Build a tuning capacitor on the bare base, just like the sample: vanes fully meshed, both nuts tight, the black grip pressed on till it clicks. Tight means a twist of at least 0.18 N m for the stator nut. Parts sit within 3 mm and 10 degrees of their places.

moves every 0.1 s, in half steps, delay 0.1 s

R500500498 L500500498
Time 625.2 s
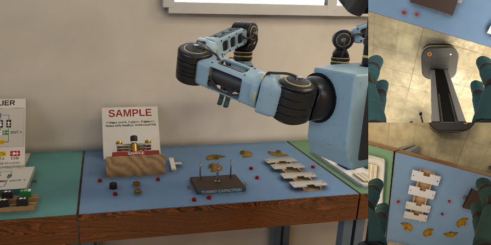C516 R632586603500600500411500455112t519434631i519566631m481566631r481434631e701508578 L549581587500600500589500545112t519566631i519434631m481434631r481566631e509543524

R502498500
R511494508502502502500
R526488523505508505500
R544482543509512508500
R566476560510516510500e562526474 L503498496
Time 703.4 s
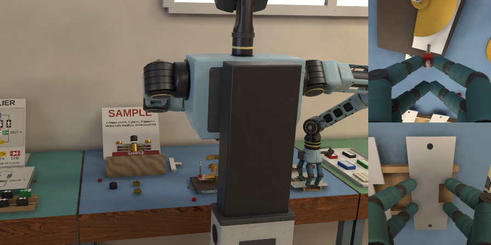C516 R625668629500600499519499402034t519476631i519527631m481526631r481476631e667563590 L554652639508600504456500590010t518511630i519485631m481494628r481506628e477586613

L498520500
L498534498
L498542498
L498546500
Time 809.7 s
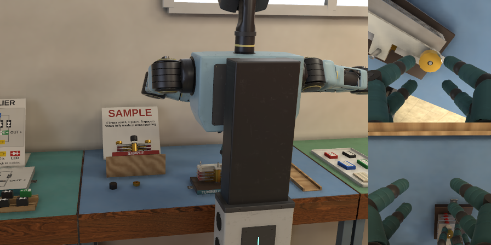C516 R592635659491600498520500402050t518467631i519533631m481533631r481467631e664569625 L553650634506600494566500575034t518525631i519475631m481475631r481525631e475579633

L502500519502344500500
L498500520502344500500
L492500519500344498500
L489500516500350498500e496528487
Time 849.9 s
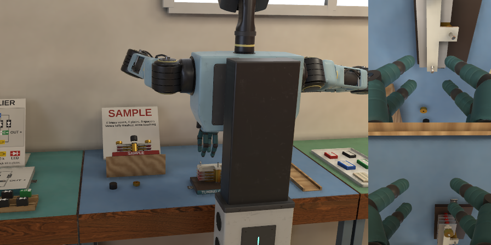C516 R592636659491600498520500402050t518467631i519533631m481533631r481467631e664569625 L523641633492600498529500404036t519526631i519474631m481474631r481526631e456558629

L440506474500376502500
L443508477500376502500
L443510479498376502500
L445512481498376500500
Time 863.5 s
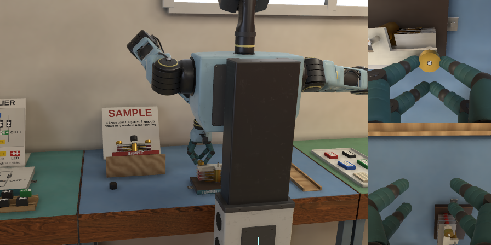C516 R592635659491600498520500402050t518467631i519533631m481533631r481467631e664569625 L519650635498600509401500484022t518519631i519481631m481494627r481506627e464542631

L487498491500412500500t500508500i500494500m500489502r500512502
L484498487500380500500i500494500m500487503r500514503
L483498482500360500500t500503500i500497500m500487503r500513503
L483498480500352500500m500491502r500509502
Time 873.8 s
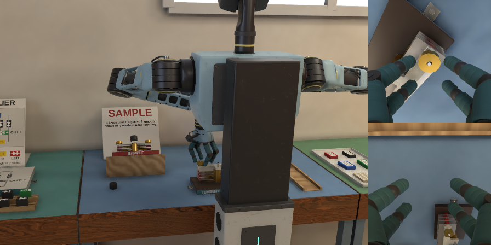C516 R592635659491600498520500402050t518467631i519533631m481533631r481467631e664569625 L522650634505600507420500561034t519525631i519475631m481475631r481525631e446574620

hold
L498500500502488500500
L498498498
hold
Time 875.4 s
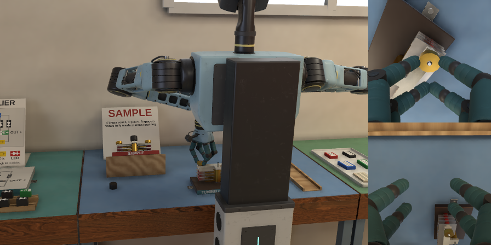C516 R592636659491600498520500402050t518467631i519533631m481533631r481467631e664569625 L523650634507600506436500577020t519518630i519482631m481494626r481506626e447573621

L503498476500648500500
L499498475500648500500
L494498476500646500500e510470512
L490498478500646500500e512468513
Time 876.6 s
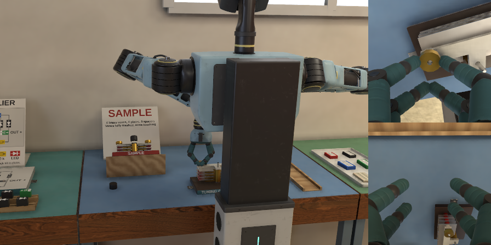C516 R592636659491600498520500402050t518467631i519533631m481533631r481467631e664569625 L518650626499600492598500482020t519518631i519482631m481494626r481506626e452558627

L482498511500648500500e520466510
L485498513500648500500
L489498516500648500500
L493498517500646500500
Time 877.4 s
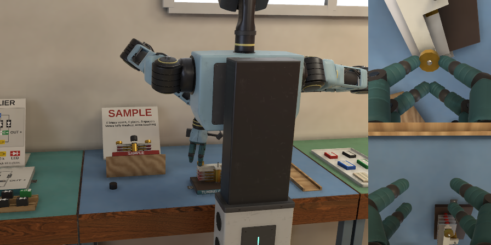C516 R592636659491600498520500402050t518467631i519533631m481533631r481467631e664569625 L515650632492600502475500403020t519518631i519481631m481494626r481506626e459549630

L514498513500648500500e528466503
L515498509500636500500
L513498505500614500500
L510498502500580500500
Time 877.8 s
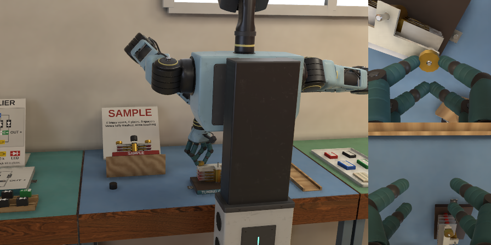C516 R592636659491600498520500402050t518467631i519533631m481533631r481467631e664569625 L517650635496600508412500452020t519517631i519481631m481494626r481506626e463544630

L504498501500546500500
L502498498
hold
hold
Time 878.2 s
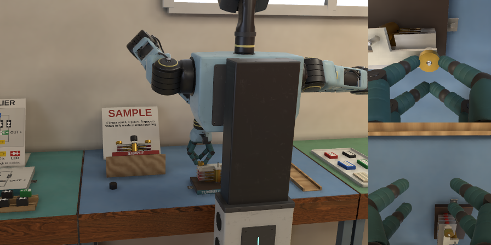C516 R592635659491600498520500402050t518467631i519533631m481533631r481467631e664569625 L519650635499600509401500485020t519517631i519481631m481494626r481506626e464542631

L498498498
Lt500489496i501518493m500506497r500494497
L498498498500498500500t500496499i500506498m500502499r500498499
L498498498500492500500t500501500i500499500m500499500r500501500
L494498497500474500500t500503500i500497500m500497500r500503500
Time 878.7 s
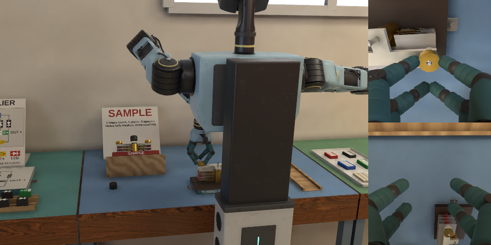C516 R592635659491600498520500402050t518467631i519533631m481533631r481467631e664569625 L519650635499600509401500485022t519518631i519480631m481494626r481506626e464542631

L491500496500450500500t500505500i500495500m500495501r500505501
L487500493500414500500t500507500i500494500m500488503r500512503
L484500489500386500500t500505500m500487504r500513504
L483500484500366500500t500502500i500498499m500488503r500512503
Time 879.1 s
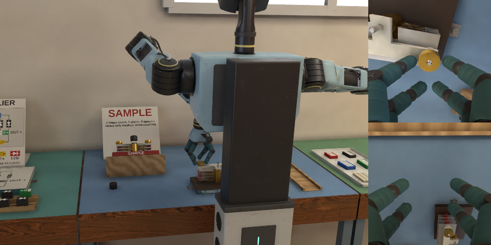C516 R592636659491600498520500402050t518467631i519533631m481533631r481467631e664569625 L517650635496600508410500456033t519524631i519475631m481487628r481514628e463544630

L483500480500358500500m500492502r500508502
L488500479500354500500i500501500m500495501r500505501
L492500478502352500500m500497501r500503501e480526496
L496500477502352500500e483528495
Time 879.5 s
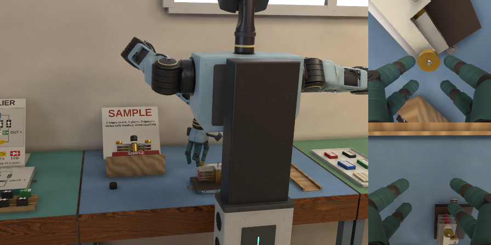C516 R592635659491600498520500402050t518467631i519533631m481533631r481467631e664569625 L515650632492600503468500405035t519525631i519474631m481477631r481523630e459548630

L501500476500354500500m500498500e483524495
L505500476500354500500m500499500r500501500
L508498479500354500500
L512500482500354500500
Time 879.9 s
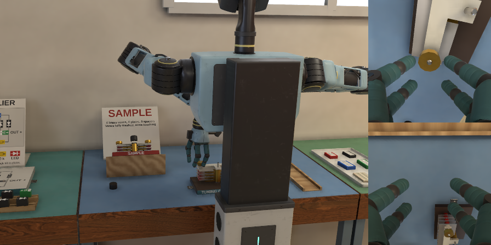C516 R592635659491600498520500402050t518467631i519533631m481533631r481467631e664569625 L515650629492600496547500412034t519525631i519475631m481475631r481524631e456553629

L515500485500354500500
L517500487500354500500
L520500492500352500500e483526491
L519500496500352500500
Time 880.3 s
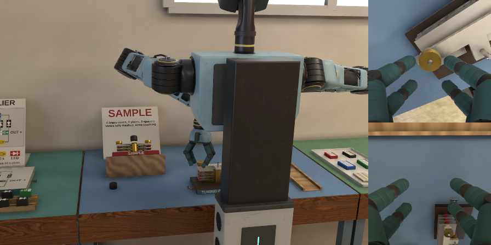C516 R592636659491600498520500402050t518467631i519533631m481533631r481467631e664569625 L518650626498600491597500474034t519525631i519475631m481475631r481525631e453558627

L520500500500352500500
L519500506500354500500
L517500509502354500500
L514500513502354500500e488526489
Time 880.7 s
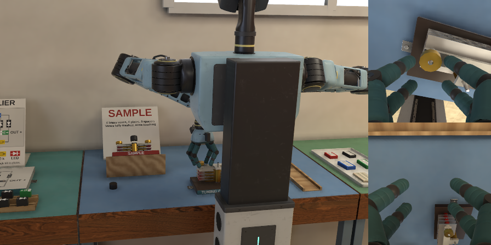C516 R592635659491600498520500402050t518467631i519533631m481533631r481467631e664569625 L522650627504600492585500553034t519525631i519475631m481475631r481525631e451562626

L511498516502354500500e488524489
L507500518500354498500e490526488
L504500519500352498500
L498500518500352498500
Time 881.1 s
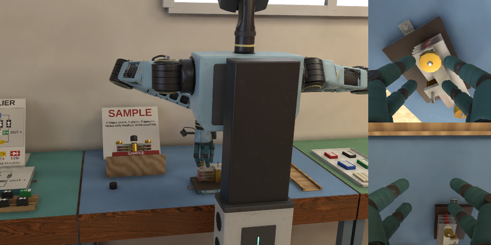C516 R592636659491600498520500402050t518467631i519533631m481533631r481467631e664569625 L523650630508600498520500598034t519525631i519475631m481475631r481525631e449567624

L495500517500356500500
L493500515500376500500
L492500511500402500500e496520491
L495500507502438500500
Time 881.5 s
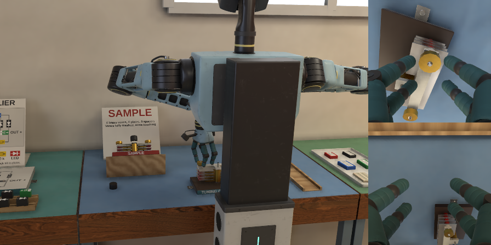C516 R592635659491600498520500402050t518467631i519533631m481533631r481467631e664569625 L523650633507600504447500585034t519525631i519475631m481475631r481525631e447572621

hold
L498498500
hold
hold
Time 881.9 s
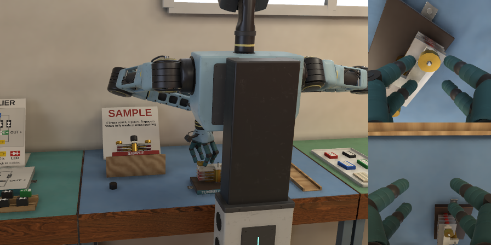C516 R592636659491600498520500402050t518467631i519533631m481533631r481467631e664569625 L522650634506600506431500572034t519525631i519475631m481475631r481525631e447573621

hold
Lt499489500i500512500m500511500r500489500
L500500498500502500500m500512500r500488500
Lt500488500i500513500m500512500r500488500
L500500498500506500500t500499499i500505498m500502499r500498499
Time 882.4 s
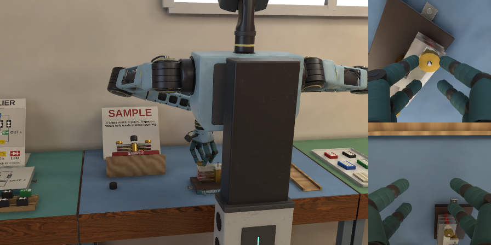C516 R592635659491600498520500402050t518467631i519533631m481533631r481467631e664569625 L522650634506600506431499573022t518519632i519480632m481484631r481517631e447573621

L501500494500524500500t500493496i500514494m500507496r500493496
L504502491500550500500t500487493i500522489m500514492r500486492
L505500487500586500500t500485494i500523489m500516492r500484492
L505498483500616500500t500484494i500524489m500513494r500487494e508474512
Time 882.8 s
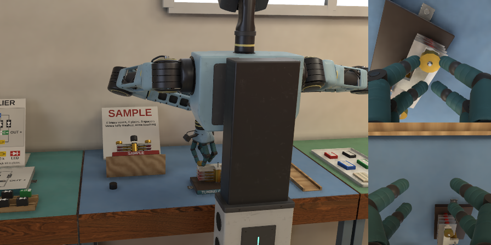C516 R592636659491600498520500402050t518467631i519533631m481533631r481467631e664569625 L523650633507600505444500583021t519518630i519482631m481493627r481507627e447573621

L502498478500634500500e507466514
L500498478500644500500e509466514
L496498477500646500500e511464514
L492498476500648500500e513464515
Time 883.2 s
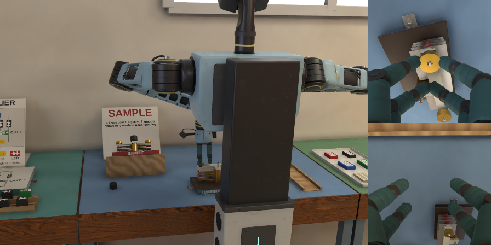C516 R592635659491600498520500402050t518467631i519533631m481533631r481467631e664569625 L524650630508600499513500599020t519518630i519482631m481494626r481506626e448569623

L488498479500646500500
L483498480500648500500
L481498484500648500500
L478498488500648500500
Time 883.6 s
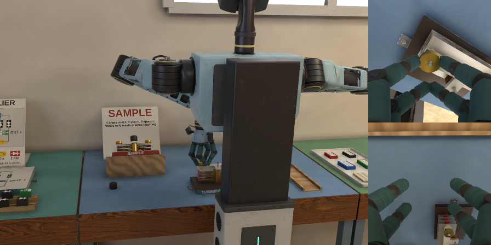C516 R592636659491600498520500402050t518467631i519533631m481533631r481467631e664569625 L522650627505600494581500558020t519518630i519482631m481494626r481506626e450563625

L477498491500646500500e520466512
L476498495500646502500e518470512
L478498500500646502500e520470512
L479498504500648502500e517474509
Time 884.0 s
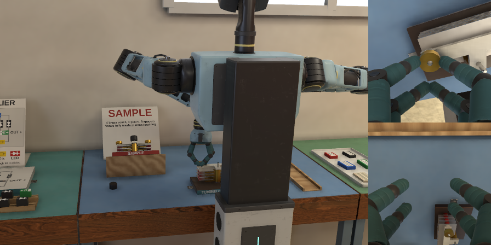C516 R592636659491600498520500402050t518467631i519533631m481533631r481467631e664569625 L518651627499600492598500480020t519518630i519482631m481494626r481506626e452559627

L480498508500648500500e520468510
L481498513500648500500
L485498515500648500500
L491498517500648500500
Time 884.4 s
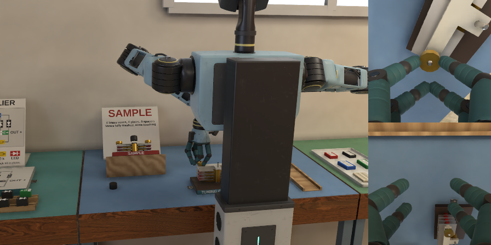C516 R592635659491600498520500402050t518467631i519533631m481533631r481467631e664569625 L516651629493600495553500415020t519518630i519482631m481494626r481506626e455554629

L495498517500648500500
L498498518500648500500
L503498517500648500500
L507498516502648500500e524468505
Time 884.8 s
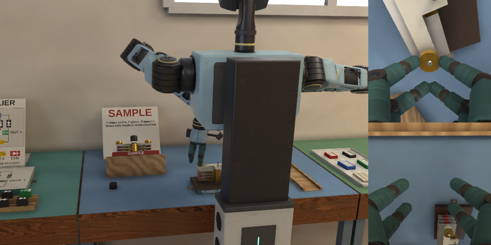C516 R592636659491600498520500402050t518467631i519533631m481533631r481467631e664568625 L515651632492600502474500404020t519518630i519481631m481494626r481506626e458550630

L511498514502648500500e524466505
L514498511500644500500e526468503
L513498509500624500500e520474502
L511498504500598500500e516478501
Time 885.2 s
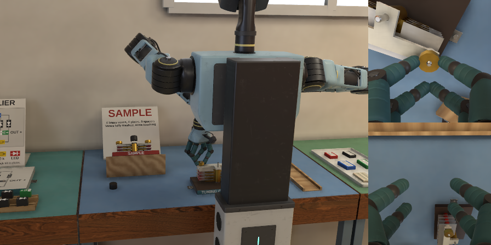C516 R592636659491600498520500402050t518467631i519533631m481533631r481467631e664569625 L517651635496600508412500452020t519517630i519481631m481494626r481506626e462545631

L506498501500562500500
hold
L500498500500512500500
hold
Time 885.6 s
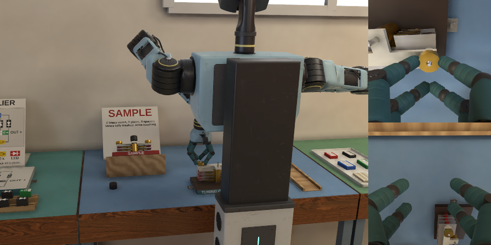C516 R592635659491600498520500402050t518467631i519533631m481533631r481467631e664569625 L519651635498600508401500485020t519517630i519481631m481494626r481506626e465542631

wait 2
Lt500493498i500513496m500505498r500495498
L496498497500492500500t500499500i500499500m500501500r500501500
L494498497500474500500t500502500i500498500m500498500r500502500
L491498496500448500500t500504500i500496500m500496500r500504500
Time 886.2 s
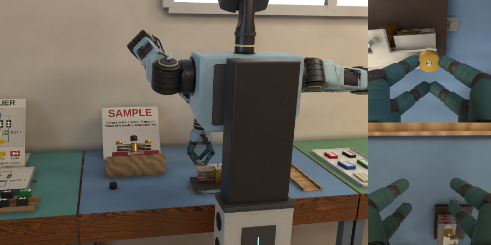C516 R592635659491600498520500402050t518467631i519533631m481533631r481467631e664569625 L519651635498600508401500486022t519518631i519480632m481494627r481506627e465542631

L487500493500414500500t500507500i500495500m500489502r500510502
L484500489500384500500t500507500i500495499m500486503r500513503
L483500484500364500500t500503500i500498499m500487503r500513503
L483500480502356500500m500490502r500509502
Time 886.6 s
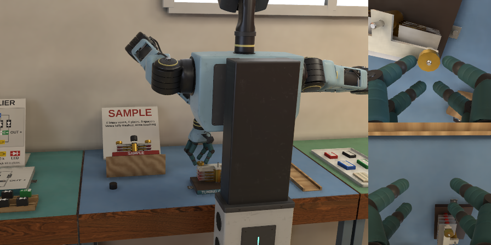C516 R592636659491600498520500402050t518467631i519533631m481533631r481467631e664569625 L517650635495600507414500449033t519524631i519475632m481486628r481515628e462545630

L488500479502354500500r500506501
L492500478502354500500m500496501r500504501e478526496
L496500477500354500500e481528494
L501500476500352500500e479524494
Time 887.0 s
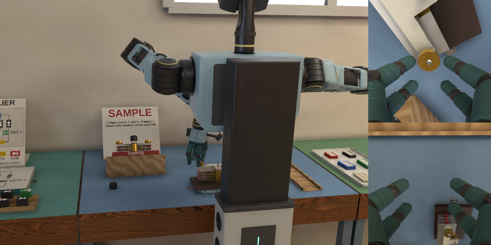C516 R592635659491600498520500402050t518467631i519533631m481533631r481467631e664569625 L515650632491600502478500403034t519525631i519475631m481476630r481524630e459550630

L505500476500352500500
L508498479500352500500
L512500482500354500500
L515500485500354500500
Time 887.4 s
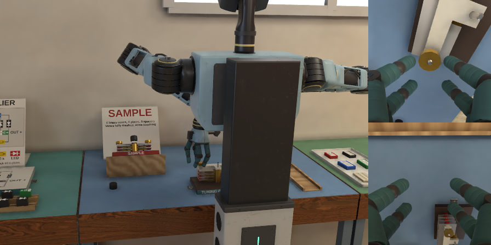C516 R592635659491600498520500402050t518467631i519533631m481533631r481467631e664569625 L515650628493600495556500417034t519525631i519475631m481475631r481525631e455554629

L517500487500354500500e482528490
L520500492500352500500e483524491
L521500496500352500500
L520500500500352500500
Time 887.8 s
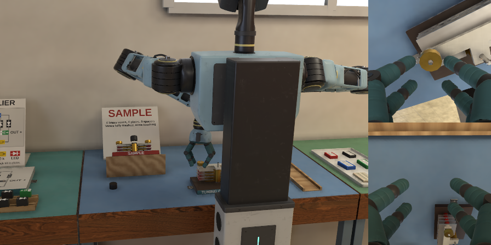C516 R592636659491600498520500402050t518467631i519533631m481533631r481467631e664569625 L518650626499600491599500484034t519525631i519475631m481475631r481525631e452559627

L519500506500352500500
L517500509500352500500
L514500513500352500500
L511498516502352500500e488524489
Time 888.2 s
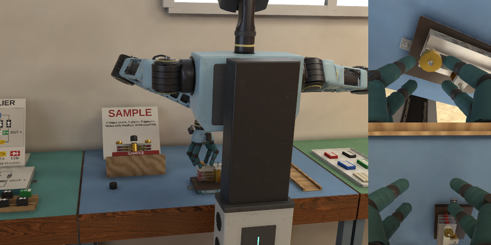C516 R592635659491600498520500402050t518467631i519533631m481533631r481467631e664569625 L522651627505600493579500562034t519525631i519475631m481475631r481525631e450564625

L507500518502354500500
L503500517500354500500
L498500518500352500500
L495500517500352500500e491532486
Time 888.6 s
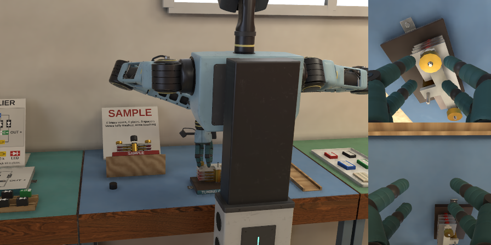C516 R592635659491600498520500402050t518467631i519533631m481533631r481467631e664569625 L524651630508600499509500600034t519525631i519475631m481475631r481525631e448568623

L490500518502352500500e491532486
L487500516502356500500e493530486
L486500511502376500500e491528486
L488498508500402498500e496520489
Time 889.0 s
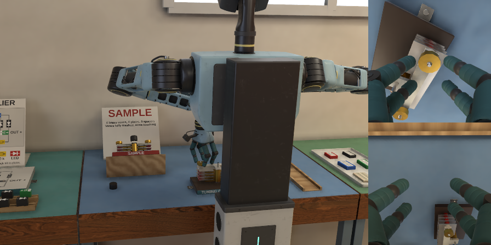C516 R592635659491600498520500402050t518467631i519533631m481533631r481467631e664569625 L522651634506600506433500574034t519525631i519475631m481475631r481525631e447574621

L491500502500438498500
hold
L498500498500488500500
hold
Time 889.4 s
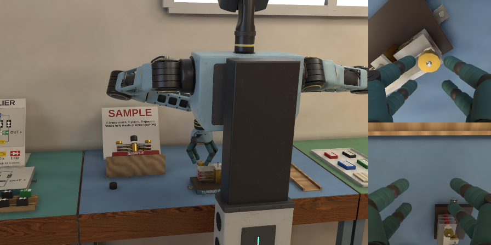C516 R592635659491600498520500402050t518467631i519533631m481533631r481467631e664569625 L521651635504600508408500539034t519525631i519475631m481475631r481525631e446576619

hold
hold
Lt500489500i500511500m500511500r500489500
L500500498502502500500
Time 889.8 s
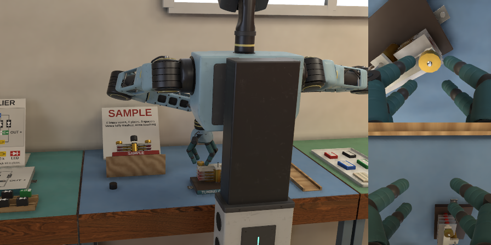C516 R592636659491600498520500402050t518467631i519533631m481533631r481467631e664569625 L521651635503600508407500537033t519525631i519475631m481475631r481525631e446576619

Lt500489500i500511500m500512500r500488500
L500498498500506500500t500497498i500505498m500504498r500496498
L503500496500526500500t500488495i500519492m500515493r500485493
L505500495500552500500t500479489i500531483m500525485r500475485
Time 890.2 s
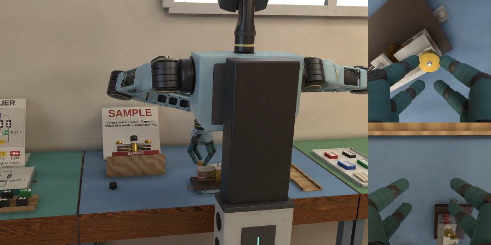C516 R592635659491600498520500402050t518467631i519533631m481533631r481467631e664569625 L521650635503600508408500539022t519519631i519480632m481487630r481513630e446576620

L510500490500588500500t500477488i500534480m500527483r500473483
L511498486500618500500t500475489i500536480m500522487r500479487e506470513
L512498480500640500500m500521487e507466516
L509498477500650500500t499476489e507464516
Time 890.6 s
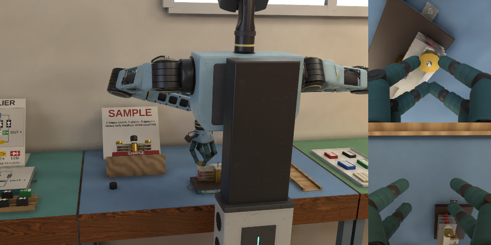C516 R592636659491600498520500402050t518467631i519533631m481533631r481467631e664569625 L523651634507600505437500578019t519517630i519482631m481495626r481505626e446574621

L505498474500654500500e511464516
L499498475500656500500e513460517
L495498475500656500500
L491498476500656500500
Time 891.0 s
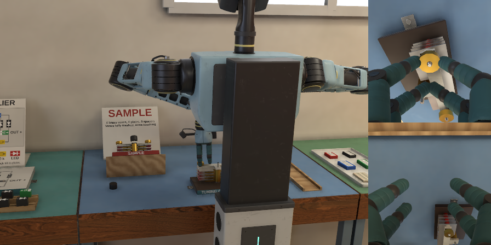C516 R592636659491600498520500402050t518467631i519533631m481533631r481467631e664569625 L524651630508600499518500598019t518518630i519482631m481495626r481505626e448568623

L486498479500656500500
L483498482500658500500
L478498486500658500500e520466514
L478498489500658500500
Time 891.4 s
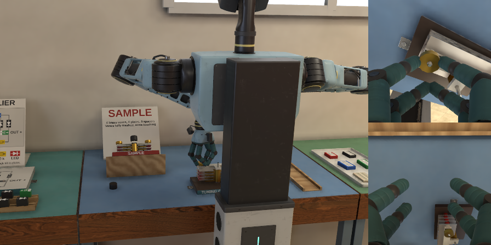C516 R592636659491600498520500402050t518467631i519533631m481533631r481467631e664569625 L522651627504600493587500550019t518518630i519482631m481495626r481505626e450563625

L476498495500656500500
L476498499500654500500
L479498504500638500500
L483498505500618500500
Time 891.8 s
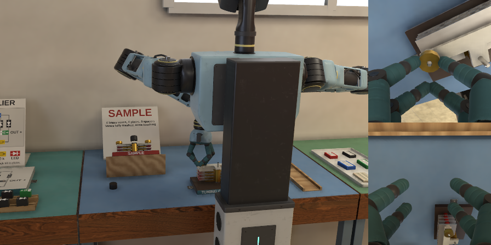C516 R592636659491600498520500402050t518467631i519533631m481533631r481467631e664569625 L518651627497600492594500466019t518517630i519482631m481495626r481505626e453558627

L486498507500604500500e513478507
L488498508500596500500e515476507
L490498508500596500500
L492498509500594500500
